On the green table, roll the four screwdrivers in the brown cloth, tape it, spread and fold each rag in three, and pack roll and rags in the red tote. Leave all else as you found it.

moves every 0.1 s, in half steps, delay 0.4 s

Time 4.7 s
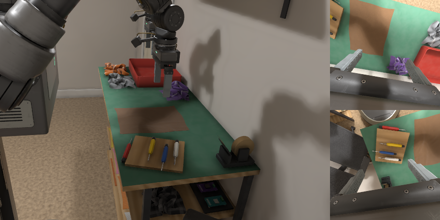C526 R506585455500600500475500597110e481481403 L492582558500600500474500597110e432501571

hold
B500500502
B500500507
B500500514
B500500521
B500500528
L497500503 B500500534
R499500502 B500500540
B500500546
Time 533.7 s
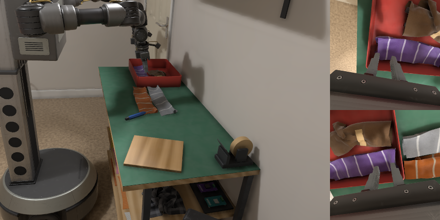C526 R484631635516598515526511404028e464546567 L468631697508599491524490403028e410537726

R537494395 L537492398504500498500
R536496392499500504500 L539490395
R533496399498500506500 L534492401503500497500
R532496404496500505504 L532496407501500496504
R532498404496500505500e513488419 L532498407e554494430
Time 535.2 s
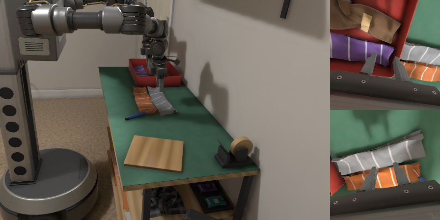C526 R507633571509599509525507403041e475544515 L491629635513599497524494403042e443537682

R520532446 L517540455
R509522468 L511526475
hold
R499498502
R500498503500500500500 L497498503
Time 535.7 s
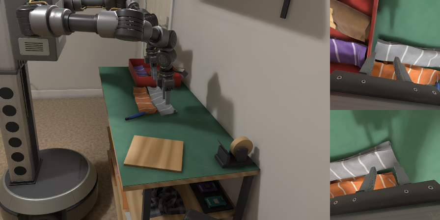C526 R514640551507599507525505403044e474546503 L498635615514599499524495403045e449543659

hold
R500500500
hold
hold
hold
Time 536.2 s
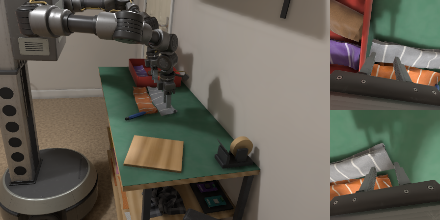C526 R515642548507599507525505403044e473548501 L499637613514599498524495403045e449546655

L500500500
R500504500
R509524505
R516544509
R515546507
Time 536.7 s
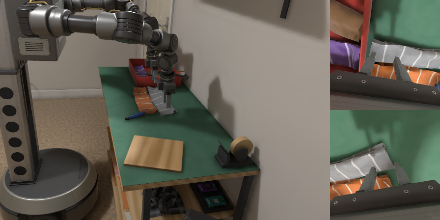C526 R515641548507599507525505403044e473548501 L499637613514599498524495403045e449546655

R507538504
R502524501
R498516499
R500508500
R499504502500500500495
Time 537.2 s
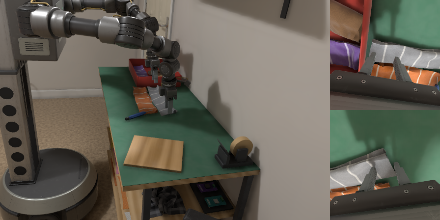C526 R518649549507600507525505403044e474553505 L499637613514599498524495403045e449546655

R500502503
R499502504503500500500
R498502506504500501496
R498502506
R498502509502500501496
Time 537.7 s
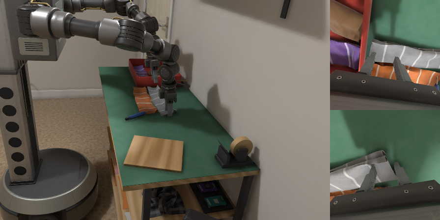C526 R518652549507599507525505403045e474556506 L499637613515599498524495403045e449546655

R498502509504498501500
R498502509504498501496
R498502506506500502500
R496502507506500502496
R498502506506500500500
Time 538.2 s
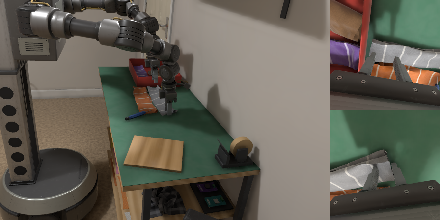C526 R518652550507599509525507403034e474556505 L499637612514599498524495403045e449546655

R498502509507500501496
R498502509
R498502509506498502496
R497502510509498502500
R498502509509500502496
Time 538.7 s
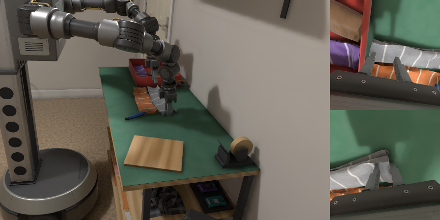C526 R517652551506599513525511404024e474556504 L499637612514599498524495403045e449546655

R499504507507500501500
R499504507504500501496
R499504507504500501500
R499504507504500501496
hold
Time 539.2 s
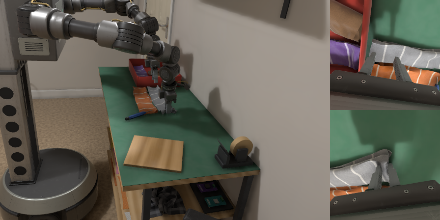C526 R517652553504598518526516405017e474557502 L499637613515599498524495403045e449546655

R500504503503498500497
hold
R499502502500500500500
hold
R499504502500500500497
